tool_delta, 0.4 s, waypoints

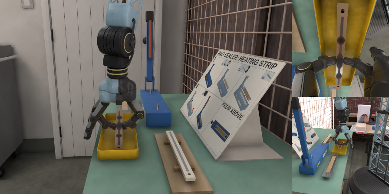R -83 305 720, -1 99 12, -100 1 -10, 15, tips 0 -21 157, 30 96 176, 0 17 159, -30 95 176. Camera 1094, 0 27 96, 100 -2 0

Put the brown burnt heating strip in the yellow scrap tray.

R501501504500501500502t500499500i500500500m500501500r500500500
